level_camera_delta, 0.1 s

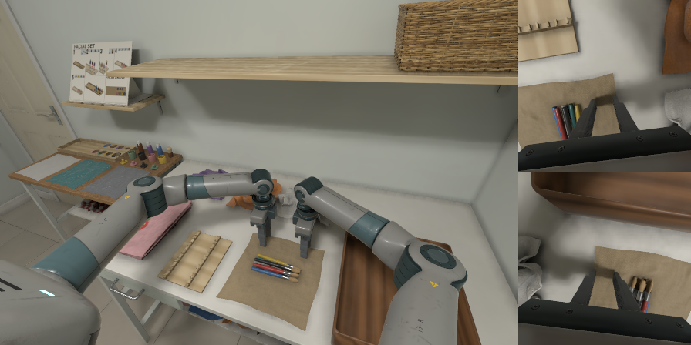R 118 709 575, 0 100 0, -37 -1 -93, 40. L -23 709 633, 0 100 0, 37 0 93, 39. Base. Camera 1533, -4 54 84, 100 7 0

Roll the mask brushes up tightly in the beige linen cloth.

R500500502500500500500 L500500502500500500500
